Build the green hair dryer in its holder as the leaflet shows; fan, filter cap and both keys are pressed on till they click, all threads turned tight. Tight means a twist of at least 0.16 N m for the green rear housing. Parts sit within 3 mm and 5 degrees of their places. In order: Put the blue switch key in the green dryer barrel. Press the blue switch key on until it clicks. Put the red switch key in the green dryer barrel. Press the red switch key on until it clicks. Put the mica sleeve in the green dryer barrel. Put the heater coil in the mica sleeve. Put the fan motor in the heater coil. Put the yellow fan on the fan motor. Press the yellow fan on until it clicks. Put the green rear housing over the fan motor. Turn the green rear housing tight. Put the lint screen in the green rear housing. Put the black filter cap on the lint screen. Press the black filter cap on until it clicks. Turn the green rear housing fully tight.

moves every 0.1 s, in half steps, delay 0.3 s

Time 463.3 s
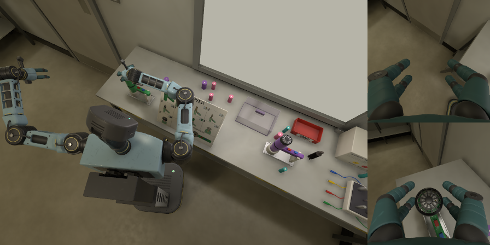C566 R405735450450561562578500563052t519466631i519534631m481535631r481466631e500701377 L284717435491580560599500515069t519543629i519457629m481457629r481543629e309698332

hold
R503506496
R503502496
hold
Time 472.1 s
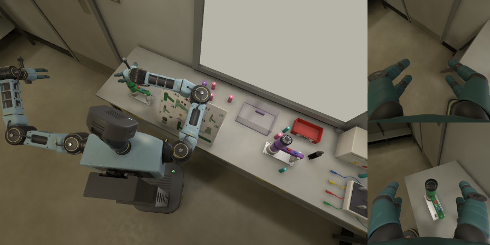C566 R418710430450561562578500563112t519434631i519566631m481566631r481434631e517689373 L284717435491580560599500515073t519545630i519455630m481455630r481544630e309698332

hold
hold
hold
R528500496500506500500m500499500 L525500500497500499500t500494500i500506500m500506500r500494500
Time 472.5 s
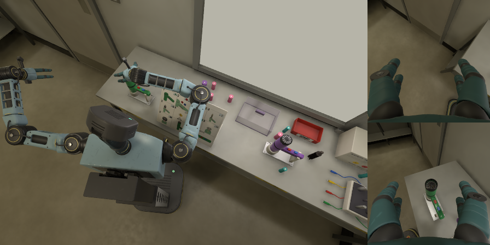C566 R418710430450561562578500563112t519434631i519566631m481566631r481434631e517689373 L284717435491580560599500515111t519565631i519436631m481436631r481565631e309698332

R554502495500512500500 L551502506493500499500t500488500i500512500m500512500r500488500
R593504494503518501500 L587506511487500498500i500512500m500512500r500488500
R618506493503524501500 L612508515483500498500t500489500i500511500m500511500r500489500
R636508492503528501500 L629510517482500496500t500489500i500511500m500511500r500489500
R642508491500530500500 L636512517480500497500t500489500i500511500m500511500r500489500
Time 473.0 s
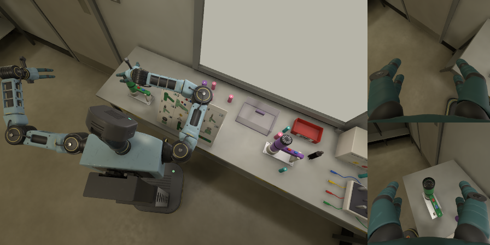C566 R422710430452561564580500560112t519434631i519566631m481565631r481434631e520689372 L288718435491581558599500515100t519558632i519441631m481441632r481559632e309698332

R644508490500532500500e585502439 L636514517479500496500t500498500i500505500m500505500r500496500
R644508490500532500500 L636514517479500496500t500485499i500525498m500524498r500476498
R644508490500532500500 L636514517479500496500t500499500i500502500m500501500r500499500
R644508490500532500500 L637514519479500496500t500484498i500523497m500523497r500477497e529472571
